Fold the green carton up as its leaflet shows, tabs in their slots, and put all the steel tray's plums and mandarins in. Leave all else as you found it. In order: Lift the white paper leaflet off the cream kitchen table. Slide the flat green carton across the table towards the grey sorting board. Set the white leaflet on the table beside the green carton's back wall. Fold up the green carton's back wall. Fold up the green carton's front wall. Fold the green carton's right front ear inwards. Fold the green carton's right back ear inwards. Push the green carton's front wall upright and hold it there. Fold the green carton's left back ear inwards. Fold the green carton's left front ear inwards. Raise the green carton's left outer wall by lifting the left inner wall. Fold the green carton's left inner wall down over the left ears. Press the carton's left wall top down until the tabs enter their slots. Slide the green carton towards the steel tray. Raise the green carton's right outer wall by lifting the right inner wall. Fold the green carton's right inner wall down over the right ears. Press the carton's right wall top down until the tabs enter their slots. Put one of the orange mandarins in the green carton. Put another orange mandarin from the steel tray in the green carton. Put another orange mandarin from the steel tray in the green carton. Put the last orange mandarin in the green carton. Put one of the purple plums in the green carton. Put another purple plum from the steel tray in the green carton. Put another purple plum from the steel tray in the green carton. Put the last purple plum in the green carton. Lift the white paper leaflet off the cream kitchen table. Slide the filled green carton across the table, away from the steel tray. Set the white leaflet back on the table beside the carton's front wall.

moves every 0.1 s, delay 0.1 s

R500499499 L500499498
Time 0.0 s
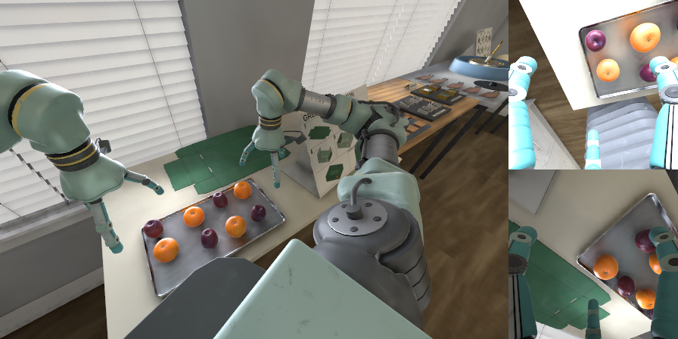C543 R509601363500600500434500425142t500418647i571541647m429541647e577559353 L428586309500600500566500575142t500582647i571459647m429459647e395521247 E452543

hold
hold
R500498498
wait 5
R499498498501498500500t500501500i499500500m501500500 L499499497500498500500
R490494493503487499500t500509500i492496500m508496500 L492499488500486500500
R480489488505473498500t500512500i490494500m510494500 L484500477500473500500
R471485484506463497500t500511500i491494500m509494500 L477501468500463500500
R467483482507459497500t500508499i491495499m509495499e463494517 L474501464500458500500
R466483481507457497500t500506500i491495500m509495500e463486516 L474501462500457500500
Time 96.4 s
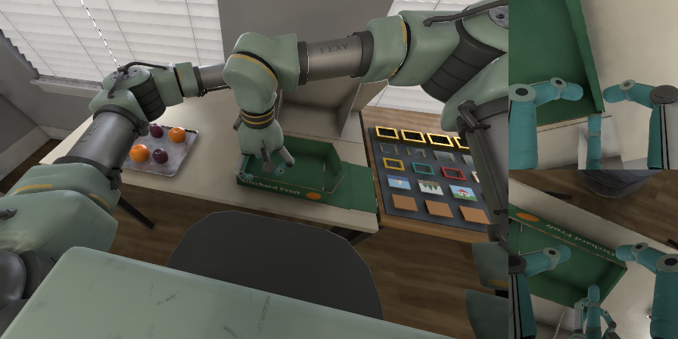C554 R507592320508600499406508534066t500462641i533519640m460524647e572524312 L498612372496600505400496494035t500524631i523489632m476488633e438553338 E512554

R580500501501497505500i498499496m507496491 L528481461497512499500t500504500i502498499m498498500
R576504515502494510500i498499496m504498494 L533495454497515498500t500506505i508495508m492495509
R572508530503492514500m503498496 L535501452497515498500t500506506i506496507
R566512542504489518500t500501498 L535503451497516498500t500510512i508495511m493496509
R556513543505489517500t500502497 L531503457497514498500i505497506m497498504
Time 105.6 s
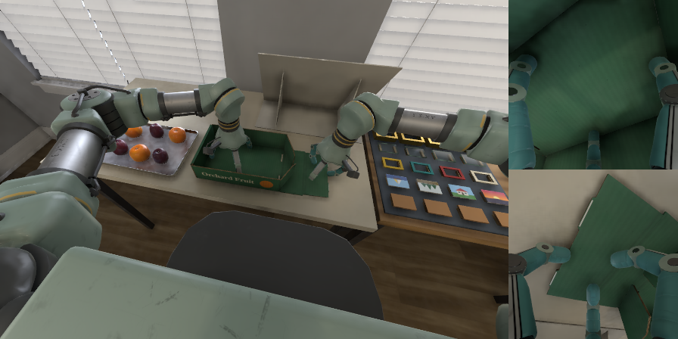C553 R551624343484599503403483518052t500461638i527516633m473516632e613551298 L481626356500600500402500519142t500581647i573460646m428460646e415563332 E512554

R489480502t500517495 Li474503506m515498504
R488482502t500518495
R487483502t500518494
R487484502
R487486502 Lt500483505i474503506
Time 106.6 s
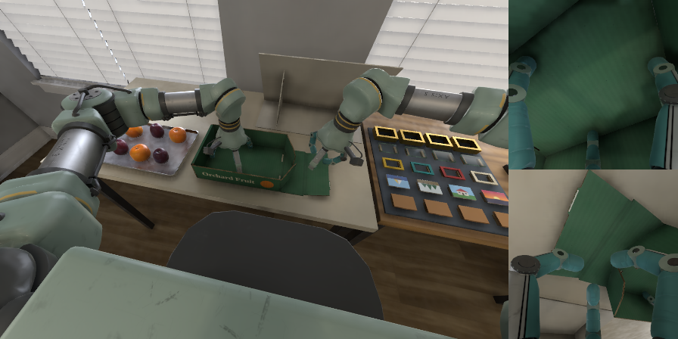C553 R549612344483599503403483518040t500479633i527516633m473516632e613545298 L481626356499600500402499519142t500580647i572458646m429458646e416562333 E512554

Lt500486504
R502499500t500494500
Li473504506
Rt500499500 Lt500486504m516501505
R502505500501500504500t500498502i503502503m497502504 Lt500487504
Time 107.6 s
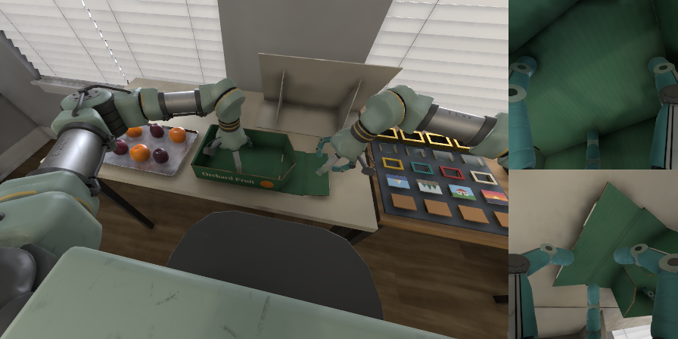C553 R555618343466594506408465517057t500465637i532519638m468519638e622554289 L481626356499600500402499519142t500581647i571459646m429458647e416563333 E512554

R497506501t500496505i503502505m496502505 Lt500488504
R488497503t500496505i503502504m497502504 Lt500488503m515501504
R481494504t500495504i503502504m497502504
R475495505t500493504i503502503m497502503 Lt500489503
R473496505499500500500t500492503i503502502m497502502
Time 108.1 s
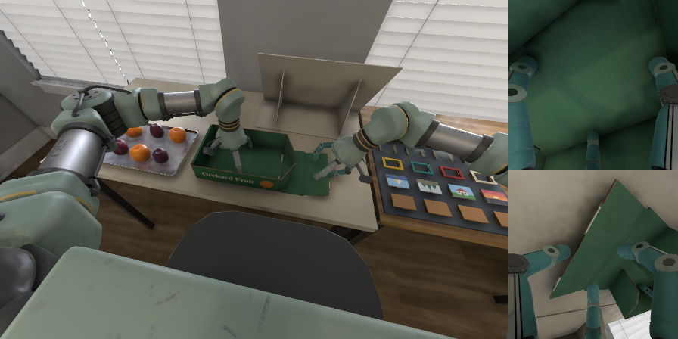C553 R552622343457590508412456516071t500458645i538522646m462522646e623560288 L481626356500600500402500519142t500581647i571459647m429459647e415563333 E512554

R474497505t500492502i504502500m497502500
R474498505499500499500t500491501i504502500m496502500
R475499505499500498500t500493501i504502500m496502500
R476500505499500497500t500492500i505503500m495503500 Lt500490504
R477501504499500497500m496502500
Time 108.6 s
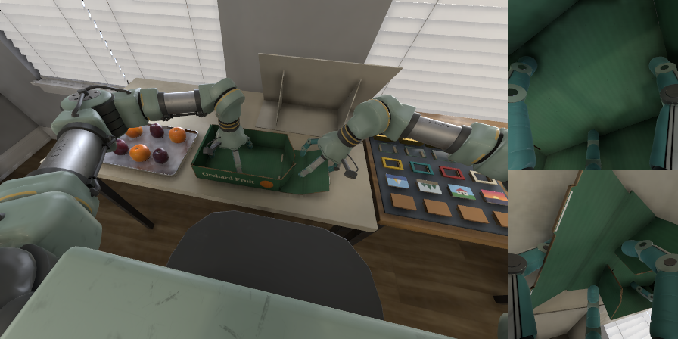C553 R542620345459591508411458516087t500445647i543525647m457525647e616559294 L481626356500600500402500519142t500582647i571459647m429459647e415563333 E512554

R478501504500500497500t500494499i505503500m495503500
R478500504500500497500 Lt500490503
R480497504t500496500i505503500m495503500
R482492504t500499501
R483487503t500498501i506503500m495503500 Lt500491503
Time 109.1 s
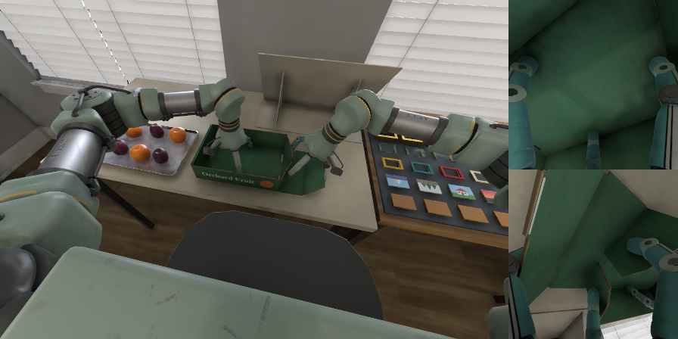C553 R534619346463593507409462516103t500435646i549528647m451528647e610557300 L481626356500600500402500519142t500582647i571459647m429459647e415563333 E512554

R483482504t500500501i505503500m495503500 Li473503506
R481478504t500500501i507505500m493504500
R478474504t500502500m494504499e485482512
R475471505t500505501i505504499m495504499 Lm515500503
R471471506t500509501 Li473502505
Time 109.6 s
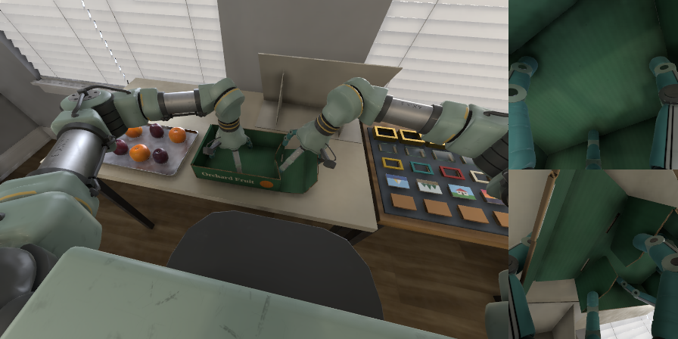C553 R528612347463593507409462517119t500427645i556532647m444531647e605552303 L481626356500600500402500519142t500582647i571460647m429460647e415563332 E512554

R467474507t500513502i501502499m499502499
R464478507t500516503i498499500m502499500 Lt500491503
R472483505500500504500t500511503i499499501m501499501 Lt500491503
R497488500502500511500t500515503i491494502m509494502
R524491495503500518500t500512502i492495501 Lt500491503m514500504
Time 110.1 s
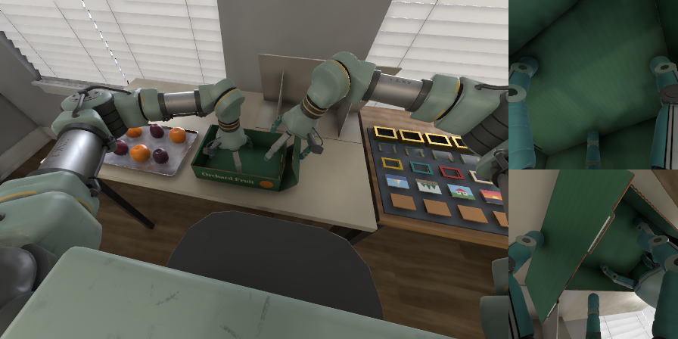C553 R518601350464593507409463517119t500430646i557533647m443533646e599546308 L481626356500600500402500520142t500583647i570460647m430459646e416563333 E512554

R545489491503500521500
R555485490504500522500i496498500m504498500
R560482489504500521500t500505500i497498500m504498500 Lt500492502i475502505m513501504
R563485488504500521500t500506500i496498500m504498500
R565493488504500522500t500508499i494496499m506496499 Li475502506
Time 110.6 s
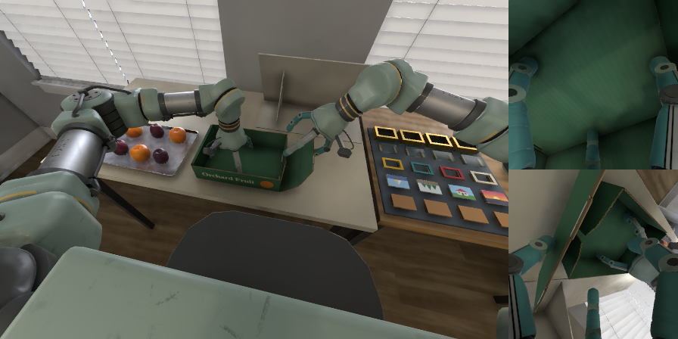C553 R532597347442581511420441515098t500440647i548528647m452528648e618554293 L481626356500600500402500520142t500582647i570459647m430458647e415563332 E512554

R558499489504500521500t500508499i492495499m508495499 Lt500492503m512502504
R540502493t500509499i490494498m510494498
R520501496502500508500t500499500i503502500m497502500
R506500499 Li476501505
Lm511501504
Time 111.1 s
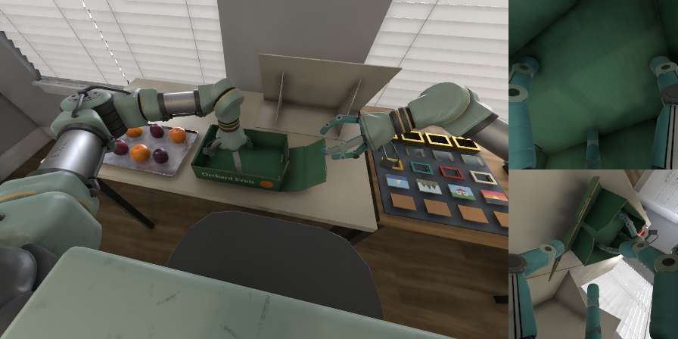C553 R552595343425564514437423511080t500450646i541524646m459523647e631563275 L481626356501600500402501520142t500583646i570459647m430459647e415563333 E512554

hold
R501501501t500502500i499500500m501500500 Li477501505
R513512505499500499500t500505500i494496499m506496499
R528528509t500502500i499499500m501499500 Lm510501503
R535542511t500506499i493496499m507496499 Li478501505
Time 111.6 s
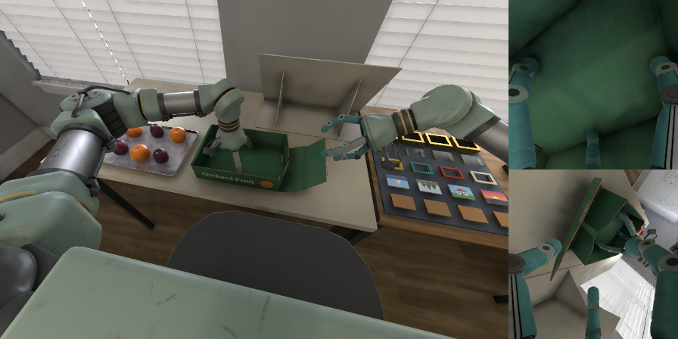C553 R553595343424564514437423511086t500449646i544526647m456525647e632563274 L481626356501600500402501520142t500583646i570459647m430459648e415563332 E512554

R532550510500500502500t500499500i501501500m498501500
R512545508501500504500t500499500
R490536508502500507500m497502500 Lm509501502
R470521508502500507500 Li479501504
R458510509502500508500
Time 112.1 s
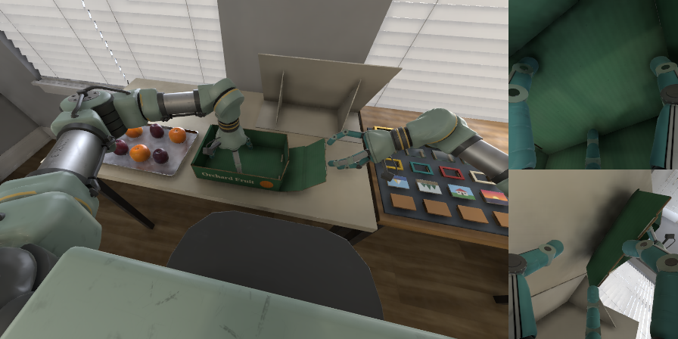C553 R560613347421560514441420511084t500450646i543525646m457525646e629573274 L481626356501600500402501520142t500583646i570459647m430459647e415563332 E512554

R451501510501500508500 Lm508501502
R448498510501500508500 Lt500491504
R449495511501500506500 Li480500505
R451493510501500504500 Lm508501503
R456487509500500498500
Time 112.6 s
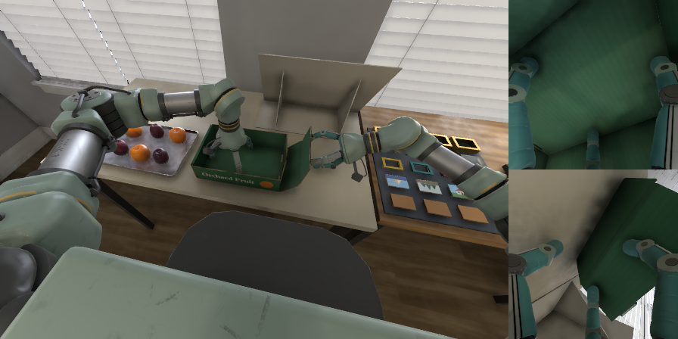C553 R541613351416552515449414509084t500450646i543525646m457524646e622579281 L481626356500600500402500520142t500583647i570459647m430459646e415563333 E512554

R460481508498500490500i500500501m499501501
R463480507496500482500 Li481500504
R463482508495500476500 Lm507501503
R463488508495500473500 Lt500492503
R463494507495500472500t500502500i498499499m502501500 Li482500504
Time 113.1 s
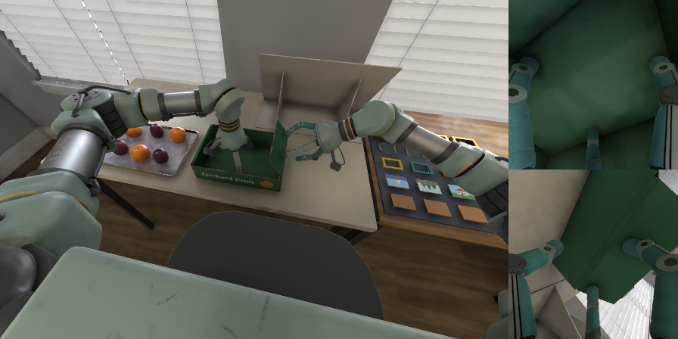C553 R526607354426566513435425512084t500450646i543525647m456523647e614566295 L481626356500600500402500520142t500582647i570459647m430459647e415563333 E512554

R470505506495500471500t500505500i494497499m507498500
R478514505494500471500t500513498i485491497m517491497 Lt500492502m506501502
R487519504494500472500t500521496i476486494m526485493
R491521503494500472500t500501500i500500501m501500500 Lt500493502i483500504
R494521502495500476500t500497502i508504502m492504502
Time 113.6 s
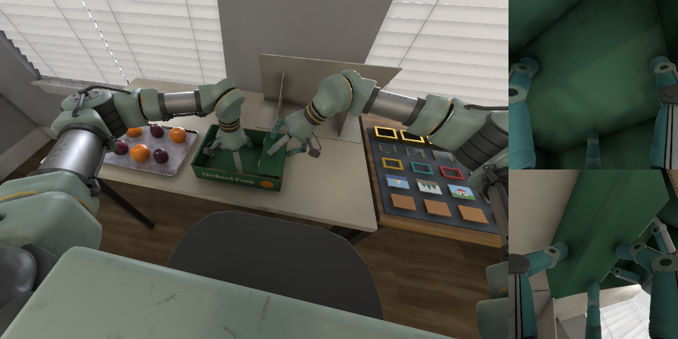C553 R518610355457590508412456516052t500460645i527516644m474516643e596551309 L481626356501600500402501520142t500583646i570459647m430459647e415563333 E512554

R494523501496500480500t500496500i511506500m488506500 Li483499504m506501501
R498522501497500485500t500505498i499498498m501498498 Lm505500501
R501519500498500489500t500515496i485490495m515490495 Li484499504
R503516500499500492500t500523493i474484490m525485490
R503515500499500494500t500525492i472483487m527483487 Lm505501502
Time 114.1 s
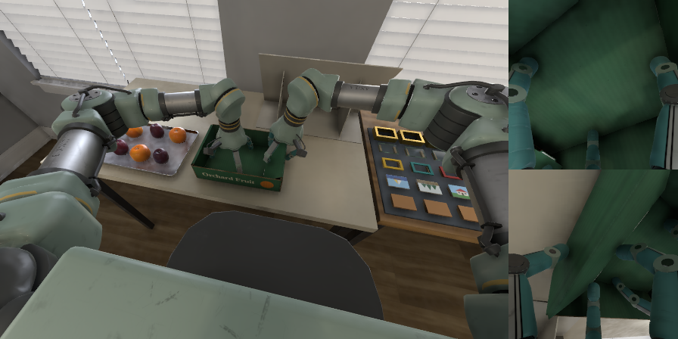C553 R517618355480598504404480518054t500462644i528517643m472517643e585547314 L481626356500600500402500520142t500583646i570459647m430459646e416563332 E512554

R501515500499500495500i481488490m519489490 Li484499504
R499514500499499496500t500517492i488492485m512492485 Li485499504
R498514500499499497500t500511494i497497489m503497489
R498514500499499498500t500506493i507501495m493501496 Lm504500502
R499513500499500498500t500498496i518508503m482508504
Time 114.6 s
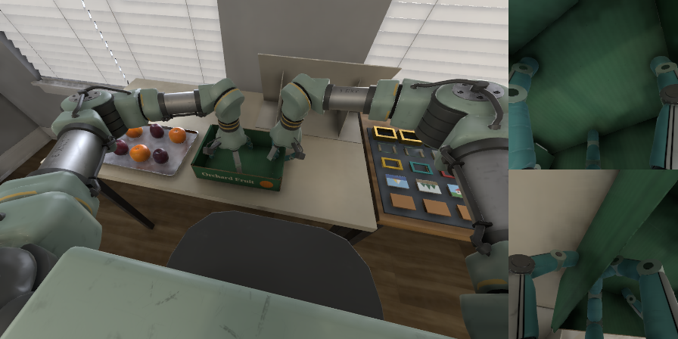C553 R519622355488599503402487518015t500473638i507507629m493507628e582547315 L481626356500600500402501520142t500583646i570459647m430459647e415563333 E512554

R500512500499500498500t500499498i517507506 Li486499504
R501510500t500499498i517507506m483507506
R503506499499500499500t500496500i506501503m494501503 Li486499503
R504503499t500502498i493494497m507494497
R505502499499500499500t500509496i482488490m518488490 Lt500493503i487499503
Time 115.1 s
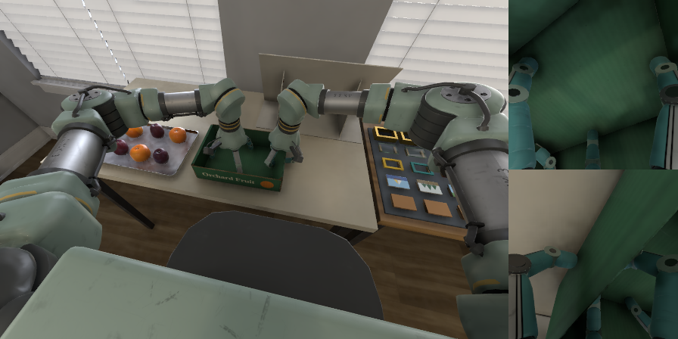C553 R519625355491600502402491518044t500470633i525516633m475516633e580549315 L482626356500600500402500520142t500582646i570459647m430458647e416563332 E512554

Rt500516492i476485483m524485483 Lm503502501
R506501500500500498500t500514492i480487486m520487486
R506500500500500499500t500514492i486489491m514489491
R506498500t500514493i490491496m509491496
Rt500514493i489491495m510491496 Li488499503
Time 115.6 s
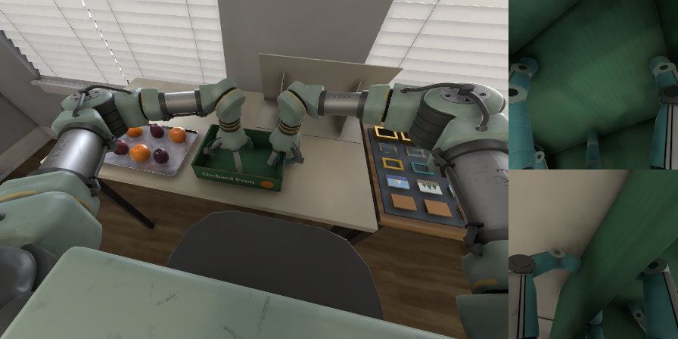C553 R521626354493600501402493518012t500477631i507506625m493506624e581549315 L482626356500600500402500520142t500582647i570459647m430458647e416563332 E512554

R505497500t500515492i487491492m512491493 Lt500494502m502502502
Rt500515492i485490490m514490491
R504497500t500515491
Rt500516490i484490488m515490488 Li489499503m502502501
Rt500516489i483490486m516490487
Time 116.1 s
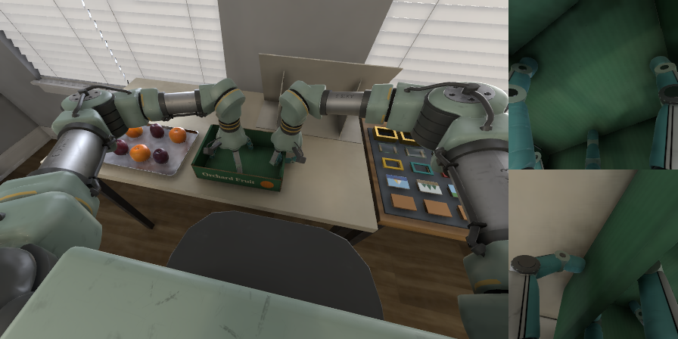C553 R522626354493600502402493518006t500482632i506504629m494504629e582548315 L482626356500600500402500520142t500582647i570459647m430459647e416563332 E512554

Rt500516489m517489486
Rt500516489i483489485 Lt500494502
Rt500517489i482489485m518489485 Li490499503
Rt500517488
Ri482489484
Ri482489483 Lm501502501
